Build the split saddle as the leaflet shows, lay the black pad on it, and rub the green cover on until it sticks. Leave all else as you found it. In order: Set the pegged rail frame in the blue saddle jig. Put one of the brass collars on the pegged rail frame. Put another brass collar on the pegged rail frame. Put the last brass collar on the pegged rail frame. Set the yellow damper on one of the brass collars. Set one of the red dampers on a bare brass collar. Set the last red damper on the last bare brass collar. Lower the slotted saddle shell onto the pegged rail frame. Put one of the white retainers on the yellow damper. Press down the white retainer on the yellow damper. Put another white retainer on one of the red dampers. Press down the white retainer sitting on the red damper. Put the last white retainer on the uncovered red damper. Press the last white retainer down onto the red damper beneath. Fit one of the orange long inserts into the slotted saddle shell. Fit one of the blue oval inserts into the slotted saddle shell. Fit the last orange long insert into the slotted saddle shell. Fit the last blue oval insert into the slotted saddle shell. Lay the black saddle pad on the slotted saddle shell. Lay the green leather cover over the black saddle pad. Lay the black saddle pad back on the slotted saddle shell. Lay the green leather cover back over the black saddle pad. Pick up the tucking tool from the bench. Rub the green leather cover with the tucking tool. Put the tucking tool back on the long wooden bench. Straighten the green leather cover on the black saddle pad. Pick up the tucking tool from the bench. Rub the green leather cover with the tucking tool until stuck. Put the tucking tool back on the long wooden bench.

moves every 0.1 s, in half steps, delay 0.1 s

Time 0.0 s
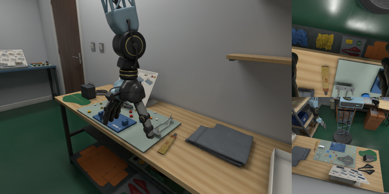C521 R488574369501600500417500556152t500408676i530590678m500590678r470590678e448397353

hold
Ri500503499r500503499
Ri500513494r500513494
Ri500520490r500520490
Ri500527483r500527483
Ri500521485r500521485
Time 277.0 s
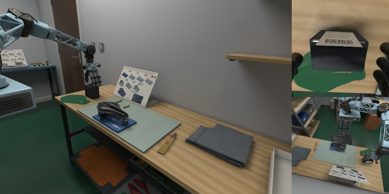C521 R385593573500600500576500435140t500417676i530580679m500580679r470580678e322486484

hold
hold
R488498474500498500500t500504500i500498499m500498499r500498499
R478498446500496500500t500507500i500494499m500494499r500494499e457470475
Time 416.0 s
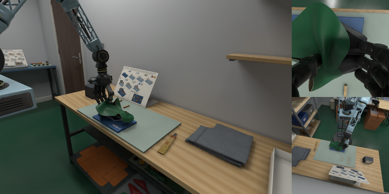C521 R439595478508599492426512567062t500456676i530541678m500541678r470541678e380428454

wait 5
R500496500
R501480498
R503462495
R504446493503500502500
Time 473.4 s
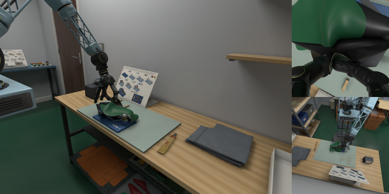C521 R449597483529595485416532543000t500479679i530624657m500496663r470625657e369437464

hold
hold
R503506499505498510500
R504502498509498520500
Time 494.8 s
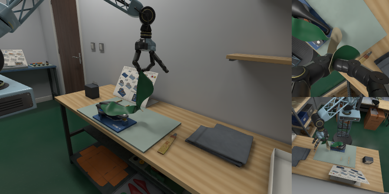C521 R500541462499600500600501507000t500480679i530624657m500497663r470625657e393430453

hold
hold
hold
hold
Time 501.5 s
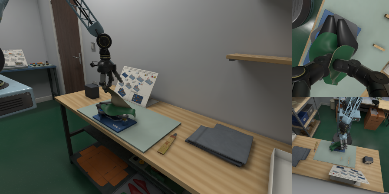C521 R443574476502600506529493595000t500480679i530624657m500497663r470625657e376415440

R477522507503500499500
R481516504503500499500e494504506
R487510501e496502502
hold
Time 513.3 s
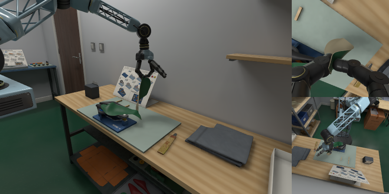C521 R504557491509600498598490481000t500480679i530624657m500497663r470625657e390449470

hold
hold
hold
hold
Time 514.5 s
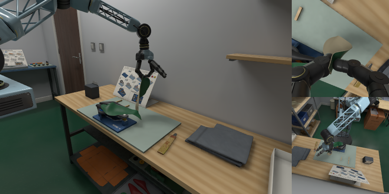C521 R504557491509600498598490481000t500480679i530624657m500497663r470625657e390449470

hold
hold
hold
hold
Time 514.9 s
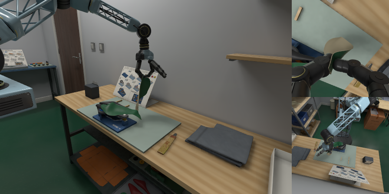C521 R504557491509600498598490481000t500480679i530624657m500497663r470625657e390449470

hold
hold
hold
hold
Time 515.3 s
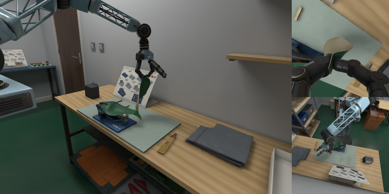C521 R504557491509600498598490481000t500480679i530624657m500497663r470625657e390449470

hold
hold
hold
hold
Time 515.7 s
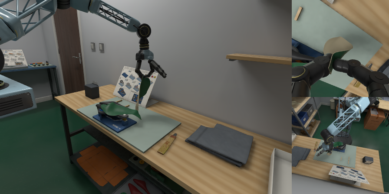C521 R504557491509600498598490481000t500480679i530624657m500497663r470625657e390449470

hold
hold
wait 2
R492502505500496500500
R484506506498490499500e483500504
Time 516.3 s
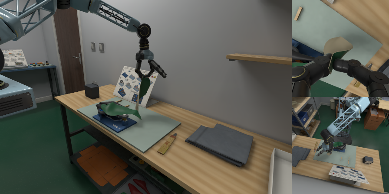C521 R503557491509600499598490482000t500480679i530624657m500497663r470625657e390449470

R477508509499484497500e478498505
R476510511499484497500
R476510511499482497500
R472512511499480497500
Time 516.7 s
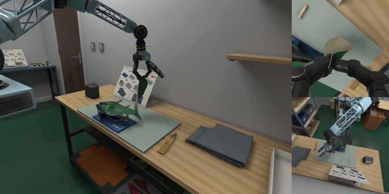C521 R498560493512599499599488495000t500480679i530624657m500497663r470625657e385448470

R466512512499476497500
R464514512500474496500
R461518513502472497500
R455520514502468497500
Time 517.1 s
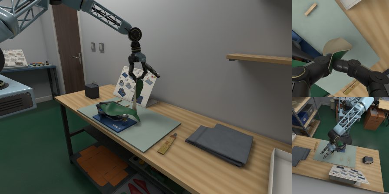C521 R491563496514599502598486514000t500480679i530624657m500497663r470625657e380444468

R451524514500466496500e474480488
R449526513500466496500e476480489
R454526509501470498500e483482489
R465520504501478498500
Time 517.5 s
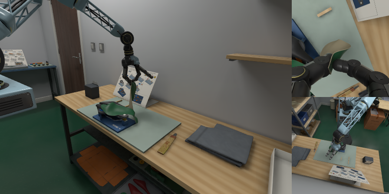C521 R481568499516599506591483537000t500480679i530624657m500497663r470625657e375439466

R470518502501480498500
R470518502500480500500
R470518502500482500500
R471518501503482499500
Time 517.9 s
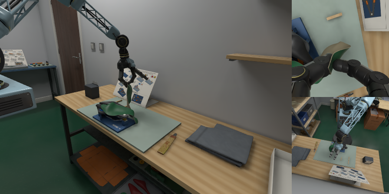C521 R474572500516598509585482550000t500480679i530624657m500497663r470625657e374436464

R469520500503480499500
R469522500501480498500
R462530500501474498500
R454538497501468498500
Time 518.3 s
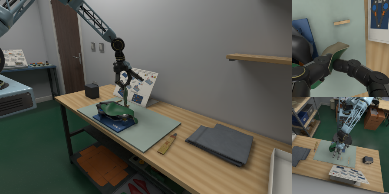C521 R467578500515598513575480563000t500480679i530624657m500497663r470625657e376433460

R455538493503468499500
R459534490503470499500e523484479
R462528485503472499500e523484479
R465522480502474501500e525482476
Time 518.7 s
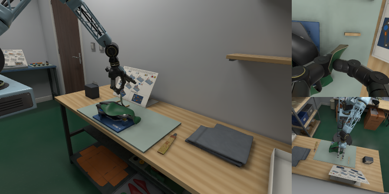C521 R458586498513598517558478579000t500480679i530624657m500497663r470625657e380430456

R468512475502478501500e525478471
R473508471500482500500e523478472
R475502472500484500500e520480472
R478500474499484502500e516482475
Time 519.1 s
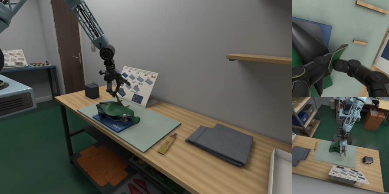C521 R451588493511598519545478586000t500480679i530624657m500497663r470625657e385425450

R483498475499486502500e512484477
R483500478501488503500e510486480
R490500486e506492487
R496500495e500496496
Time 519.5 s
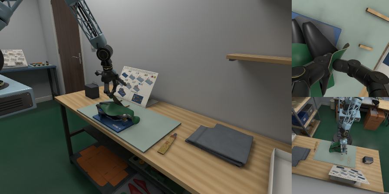C521 R448587488508598520538478590000t500480679i530624657m500497663r470625657e387422446

Re497500501
hold
hold
hold
R502498501
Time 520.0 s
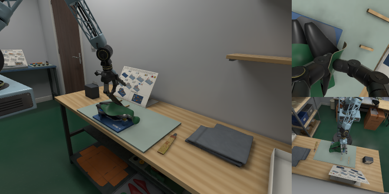C521 R448587488508598520539478590000t500480679i530624657m500497663r470625657e387422446

R510494504498506499500
R518490509498512499500
R523486512497516501500
R526484512497518501500
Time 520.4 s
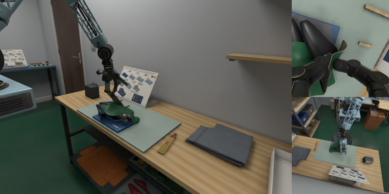C521 R451585490509598518545480587000t500480679i530624657m500497663r470625657e384424448

R530484512497518501500
R532484513497520501500
R538480515497524501500
R540478516497526501500
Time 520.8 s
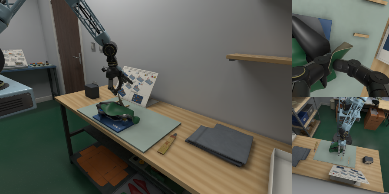C521 R458582493511598515558482579000t500480679i530624657m500497663r470625657e380427453

R547474516497530501500
R551472516497534501500
R545476512499530502500
R537482509499524502500e494524525
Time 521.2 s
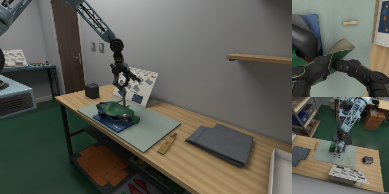C521 R468576496512599511575484564000t500480679i530624657m500497663r470625657e377432459

R535484505497522501500
R535482505497522501500
R537480502499522502500
R539480499499524502500
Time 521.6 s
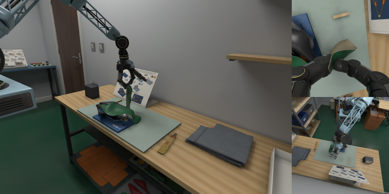C521 R476572497512599507585486551000t500480679i530624657m500497663r470625657e377436463

R539480499499524502500
R539480499499524502500
R541478491498522503500
R543478485498520503500
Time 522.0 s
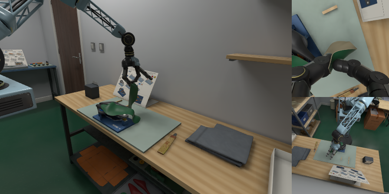C521 R484568496511599504593488535000t500480679i530624657m500497663r470625657e380440466

R541476484500520504500e523514508
R540474482500520504500
R540476474498516506500
R537476464498512506500
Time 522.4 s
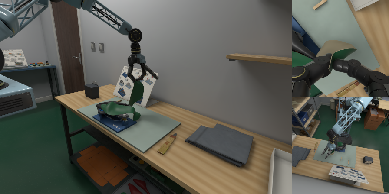C521 R493563491508600502597492521000t500480679i530624657m500497663r470625657e386442466

R537474460498510506500
R535474460498508506500
R532476457498504506500e532498487
R527478453498500506500e529494485
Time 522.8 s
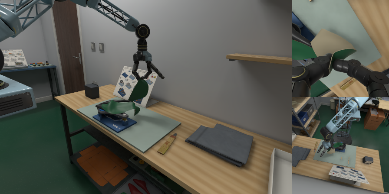C521 R500557482504600500599496516000t500480679i530624657m500497663r470625657e393441463

R522480450498498506500e528490482
R520480449498494506500e527488479
R514482440498484506500e524480473
R504484434500476504500e519472467
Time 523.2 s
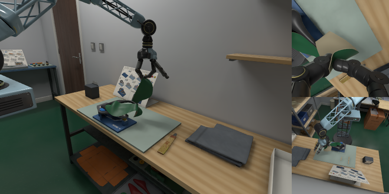C521 R504553471499600499598501522000t500480679i530624657m500497663r470625657e399438458

R495490447501474503500e507474471
R490496467500478500500
R486502477498480499500
R485502479500478500500
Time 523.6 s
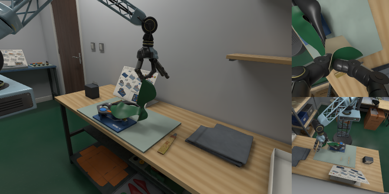C521 R503552462499600499592501538000t500480679i530624657m500497663r470625657e399433453

R480502475500472500500
R476506475500468500500
R475506479500468500500
R477508483500470500500
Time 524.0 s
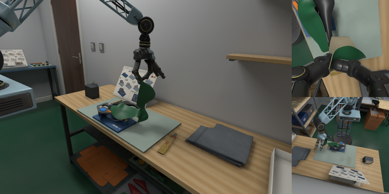C521 R498553457499600500581501558000t500480679i530624657m500497663r470625657e398428448

R483506489500474500500e492488490
R484506495500478500500
R485506498500482500500
R486506496500484500500
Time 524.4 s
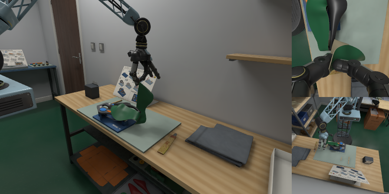C521 R494555455499600500570501571000t500480679i530624657m500497663r470625657e396425445

R489504495499484502500
R490504496499486502500
hold
R498500499500498500500
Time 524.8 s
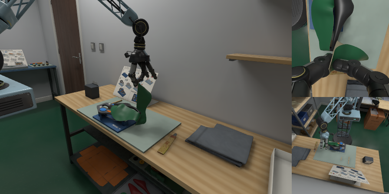C521 R492556455499600499563501578000t500480679i530624657m500497663r470625657e396424444

hold
hold
hold
hold
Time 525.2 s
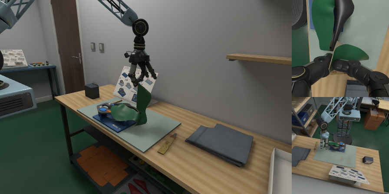C521 R492556455499600499563501578000t500480679i530624657m500497663r470625657e396424444

hold
hold
hold
hold
R492502505
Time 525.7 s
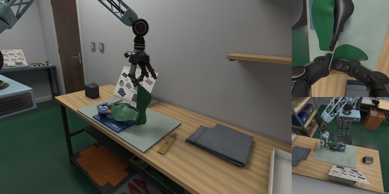C521 R492556455499600499563501578000t500480679i530624657m500497663r470625657e396424444

R486502508
R479502510
R478502512
R474502514
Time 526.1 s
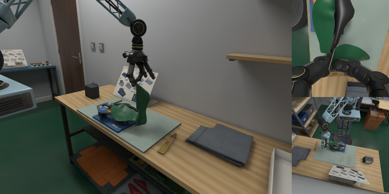C521 R488556457499600499563501578000t500480679i530624657m500497663r470625657e394423444

R469504516
R462508519e473496509
R459512519
R458514521
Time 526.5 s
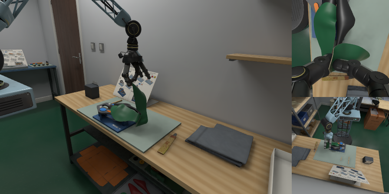C521 R481558461499600499563501578000t500480679i530624657m500497663r470625657e388422445

R459514519
R462510519
R466508516
R471506512
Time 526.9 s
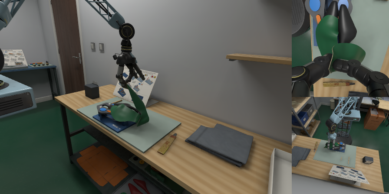C521 R473561465499600499563501578000t500480679i530624657m500497663r470625657e384421445

R476504508
R480502509
R483502508
hold
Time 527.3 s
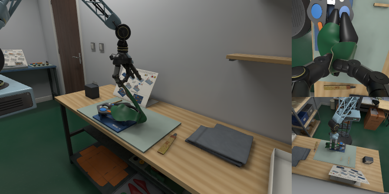C521 R468561467499600499563501578000t500480679i530624657m500497663r470625657e381420445

hold
hold
hold
hold
hold
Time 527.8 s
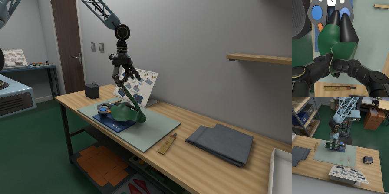C521 R468561467499600499563501578000t500480679i530624657m500497663r470625657e381420445

hold
hold
R493504503e491504506
R489506507
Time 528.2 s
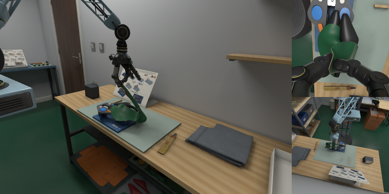C521 R468562467499600500563501578000t500480679i530624657m500497663r470625657e380420446

R482510510
R482512510
R478516512
R473516513
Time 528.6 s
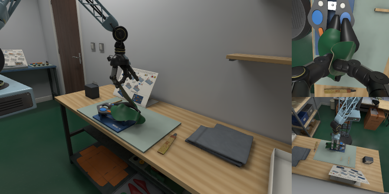C521 R464565470499600499563501578000t500480679i530624657m500497663r470625657e379421447

R467518515
R466520516
R465520518
R465518518
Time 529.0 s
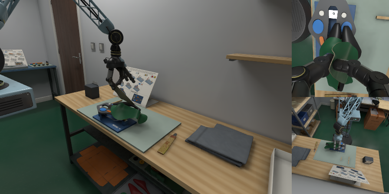C521 R456569473499600499563501578000t500480679i530624657m500497663r470625657e375421448

R469514516e477506509
R471510515e477504509
R475506513
R479504510
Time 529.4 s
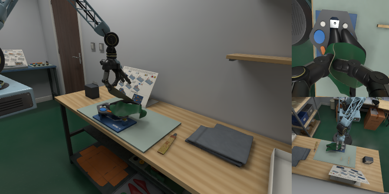C521 R450571477499600499563501578000t500480679i530624657m500497663r470625657e371422450

R484504506
R487504506
R491502504
hold
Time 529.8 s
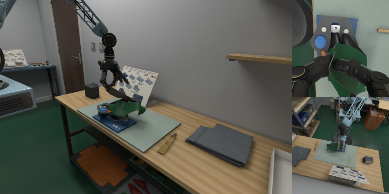C521 R447572478499600499563501578000t500480679i530624657m500497663r470625657e370422450

hold
hold
hold
hold
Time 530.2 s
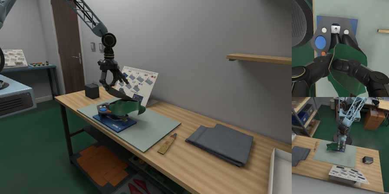C521 R447572478499600499563501578000t500480679i530624657m500497663r470625657e370422450

hold
hold
hold
hold
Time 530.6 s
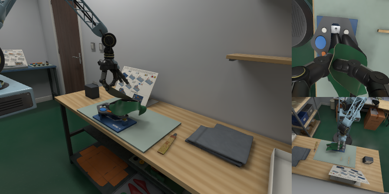C521 R447572478499600499563501578000t500480679i530624657m500497663r470625657e370422450

hold
hold
hold
hold
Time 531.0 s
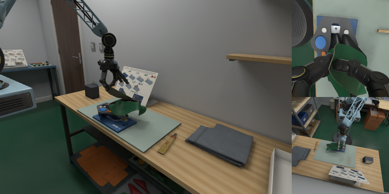C521 R447572478499600499563501578000t500480679i530624657m500497663r470625657e370422450

hold
R504492493
R509484486
R512478481
R514476478
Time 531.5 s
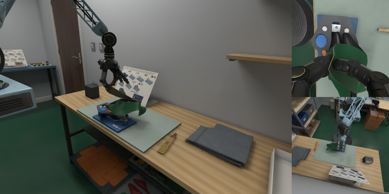C521 R448570476499600499563501578000t500480679i530624657m500497663r470625657e370420448

R517472473
R520468468498500499500
R526466462
R530468457e508484477
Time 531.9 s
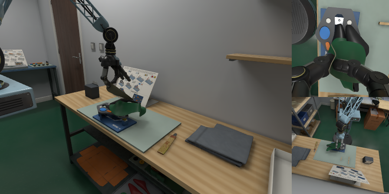C521 R452563470499600499563501578000t500480679i530624657m500497663r470625657e371416442

R536472451e514486478
R540476447e520488480
R542484449e524494484
R543490454500500500500e528498489
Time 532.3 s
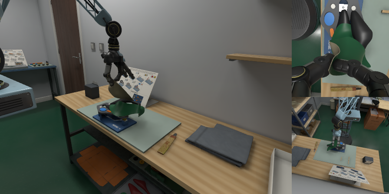C521 R460558459499600499563501578000t500480679i530624657m500497663r470625657e376414437

R541494462e528502497
R539498468
R535502475
R529504480
